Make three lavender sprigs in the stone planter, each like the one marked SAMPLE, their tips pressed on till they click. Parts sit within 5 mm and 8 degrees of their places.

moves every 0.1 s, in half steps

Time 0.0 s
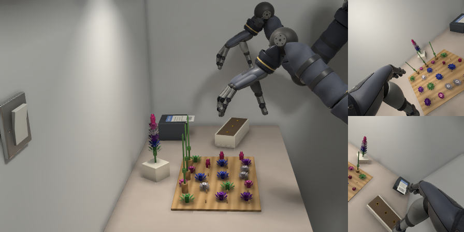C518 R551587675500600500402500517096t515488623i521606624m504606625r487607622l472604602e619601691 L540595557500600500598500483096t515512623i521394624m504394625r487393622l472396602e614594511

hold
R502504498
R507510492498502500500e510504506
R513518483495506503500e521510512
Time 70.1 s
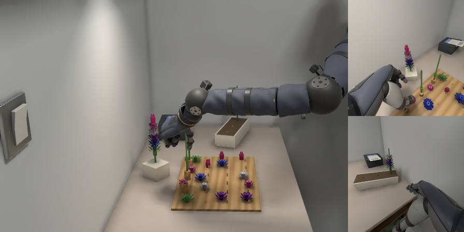C518 R607636678455586478452497587096t515488623i521606624m504606625r487607622l472604602e721603678 L496628575519590538590500456021t515479624i515428626m506457574r490459566l478461559e582576518

L500602502
L500590500
L500564500
L500538500
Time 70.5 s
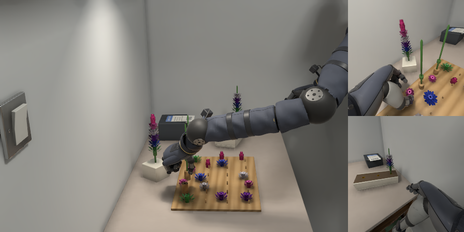C518 R607636678455586478452497587096t515488623i521606624m504606625r487607622l472604602e721603678 L496647576519590538590500456021t515479624i515428626m506457574r490459566l478461559e582584526

L500518500
hold
hold
hold
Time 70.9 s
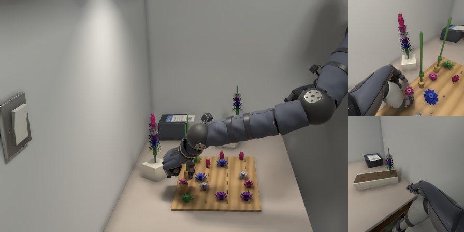C518 R607636678455586478452497587096t515488623i521606624m504606625r487607622l472604602e721603678 L496649576519590538590500456021t515479624i515428626m506457574r490459566l478461559e582585528

L500516500
L500530500
L500530502
L500520502
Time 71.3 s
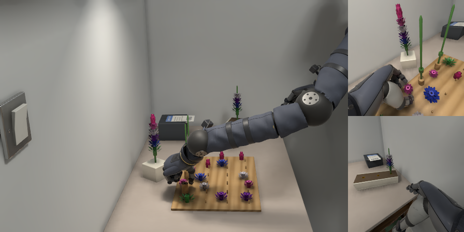C518 R607636678455586478452497587096t515488623i521606624m504606625r487607622l472604602e721603678 L496655576519590538590500456021t515479624i515428626m506457574r490459566l478461559e581587531

L500510500
hold
hold
Lt500496500i500505500
Lt500495500i500506500
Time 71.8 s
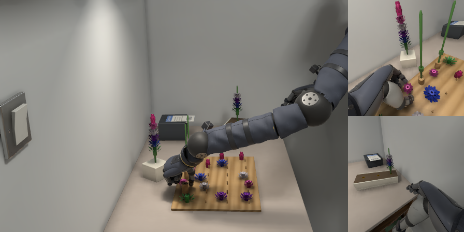C518 R607636678455586478452497587096t515488623i521606624m504606625r487607622l472604602e721603678 L496656576519591538590500456020t515478624i515428626m506457574r490459566l478461559e581587532

Lt500495500i500506500
Lt500496500i500506500
Lt500496500i500503500
Lt500497499i500505499
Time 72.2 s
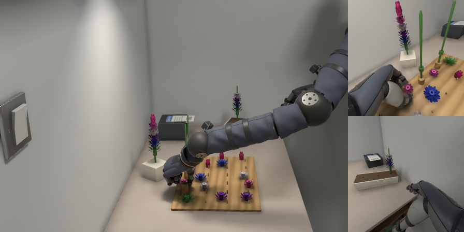C518 R607636678455586478452497587096t515488623i521606624m504606625r487607622l472604602e721603678 L496656576519591538590500456014t515474625i515433626m506457574r490459566l478461559e581587532

Lt500493498i501509497m500500498r500500498l501500499
Lt501489497i502512496m501500497r500500497l501500497
Lm500500497
Lt501487497m500500497r500500497l501500497
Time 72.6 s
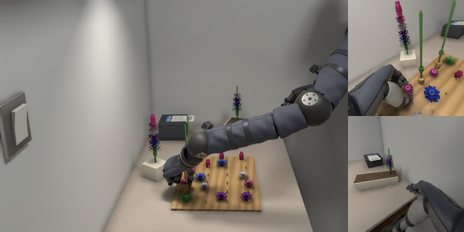C518 R607636678455586478452497587096t515488623i521606624m504606625r487607622l472604602e721603678 L496656576519591538590500456013t515474624i516435625m506457571r490460563l479461557e581587532

Lm500500497r500500497
Lm500500497r500500497l500500498
hold
L500496500t501488497i501511497m500500497r500500497l500500498
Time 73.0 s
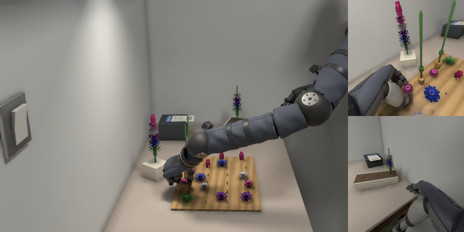C518 R607636678455586478452497587096t515488623i521606624m504606625r487607622l472604602e721603678 L496656576519591538590500456012t515473624i516435625m506457568r490460560l479461554e581587532

L500474500
L500446500m500500497r500499497l500499498
L500418500
L500398500e501456449
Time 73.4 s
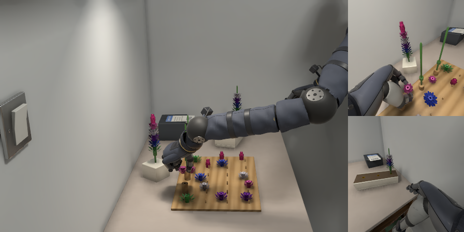C518 R607636678455586478452497587096t515488623i521606624m504606625r487607622l472604602e721603678 L496642576518591538590500456012t515473624i515435625m506457564r491459557l479460552e582583525

L500390500m500499498r499499499l500499499
L502388500
L500388500
L500388502m500499500r500498499l500499500
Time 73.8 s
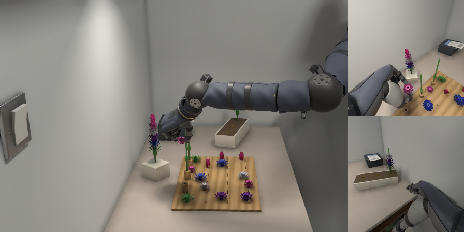C518 R607636678455586478452497587096t515488623i521606624m504606625r487607622l472604602e721603678 L496617576518591538590500456013t515473624i515435625m506456563r490458556l478459551e582573516

L505392513
L512398526
L523414550500502500500
L533432573500504500500
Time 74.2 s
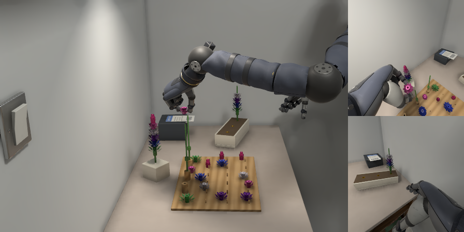C518 R607636678455586478452497587096t515488623i521606624m504606625r487607622l472604602e721603678 L500597584519591538590500456013t515473624i515435625m506455563r490457556l478458551e580566513

L542460589500506500500e485496514
L546484596500506500500e482506522
L547496600502506500500e482516531
L547502600502506500500
